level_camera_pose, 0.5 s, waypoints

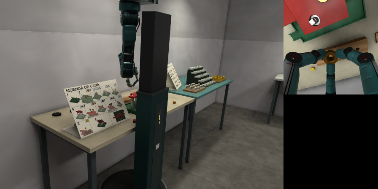R -74 396 1706, -2 100 5, -100 -2 -1, 22, tips 0 -20 151, 17 10 150, -16 9 151. Base. Camera 576, 1 27 96, 100 -4 0
R482599677498600505400498499022t500500500i500500500m500500500 B500500500

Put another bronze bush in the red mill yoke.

R496589670502600504400502498007t500528483i466481475m534481474
